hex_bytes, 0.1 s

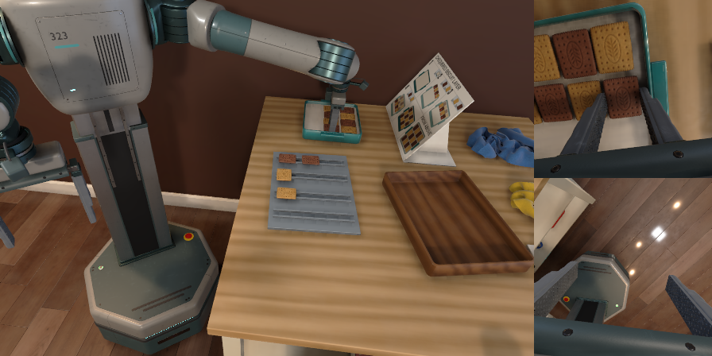R -390 510 451, 0 100 0, -88 0 -47, 128. L 280 725 1197, 1 100 9, -12 9 -99, 47. Base. Camera 774, 2 64 77, 100 -3 0

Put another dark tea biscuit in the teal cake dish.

8008008008008008000007FF7FF7F4800800800835800800800
